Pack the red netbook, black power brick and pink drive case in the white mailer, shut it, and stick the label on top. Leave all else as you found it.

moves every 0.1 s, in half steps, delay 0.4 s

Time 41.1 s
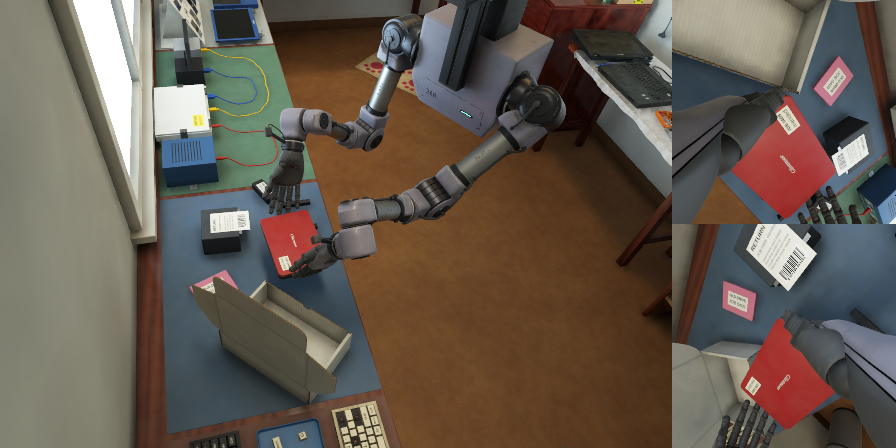C549 R481747491516510402471596505028t555604574i530642598m505651605r480642600l456621587e541757579 L494748455450525583514408536027t555396574i530357597m505351606r480359601l456379587e578733483

Rm503492508r498490509 Lm505509508r496509508 B503496507
Rm503492508r498490509 Lm505509508r496509508 B504495509
Rm503492508r497490509 Lm505509508r496509508 B505493511
Rm503492507r497491509 Lm505509508r496509508 B505492512
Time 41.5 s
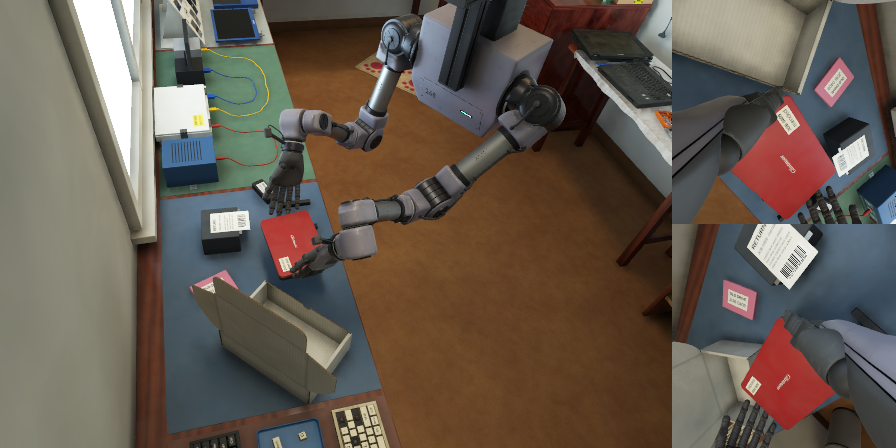C549 R481747490517510402471596505028t555604574i530642598m505651604r480643600l456621587e540757578 L494748455449525582514408536027t555396574i530357597m505351606r480359601l456379587e578733483

Rm503492507r497491508 Lm505509508r496509508 B506492513
Rm503492507r497490509 Lm505509508r496509508 B506492513
Rm504492508r497490509 Lm505509508r496510508 B506492514
Rm504493507r497490509 Lm505509508r496510508 B506492514
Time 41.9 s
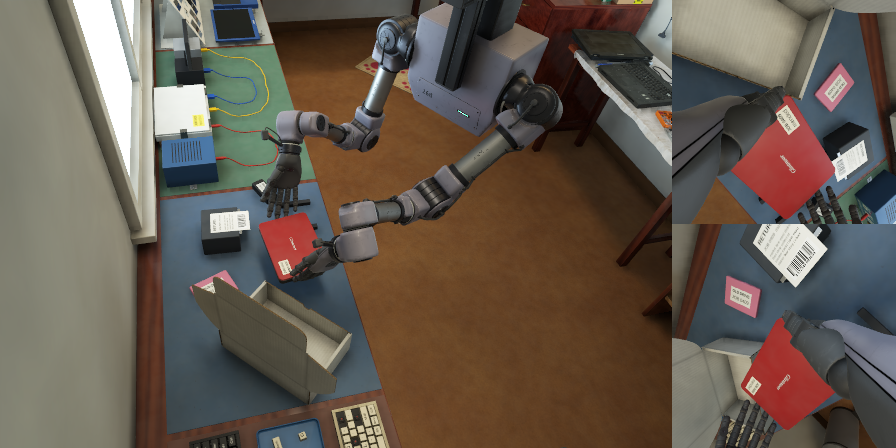C549 R480747487520510402471596504028t555604574i530642598m505651605r480642600l456621587e536757577 L494748452447525581513408537027t555396574i530357597m505351606r480359601l456379587e576733483

Rm504493507r497491508 Lm505509508r495510508 B506492513
Rm504492507r497490508 Lm505509508r495509508 B506492513
Rm504492508r497490509 Lm505509508r495509508 B505493512
Rm504492507r497491509 Lm505509508r495509508 B504494510
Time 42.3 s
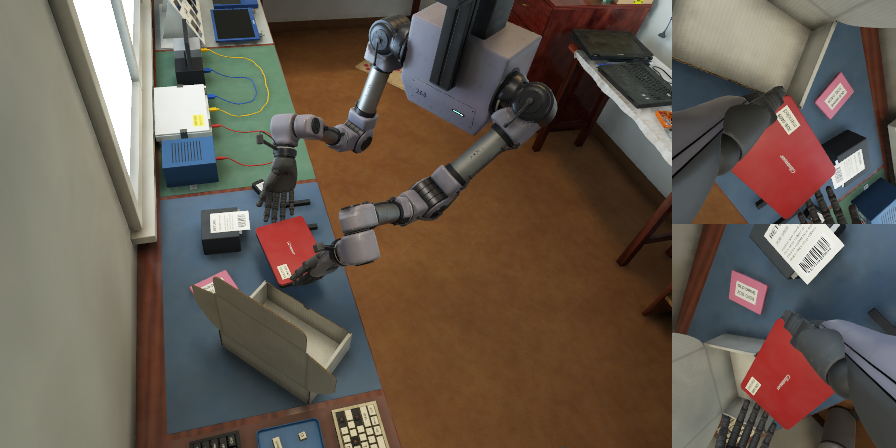C549 R478747483524510403471596503028t555604574i530642598m505651605r480643600l456621587e531757574 L494748448443525579511408537027t555396574i530357597m505351606r480359601l456379587e575733482

Rm504493507r497491508 Lm506509508r495509508 B504495509
Rm504492508r497490509 Lm506509508r495509508 B503496507
Rm504492508r497490509 Lm506509508r495510508 B502497505
Rm504492508r497490509 Lm506509508r495510508 B502498503
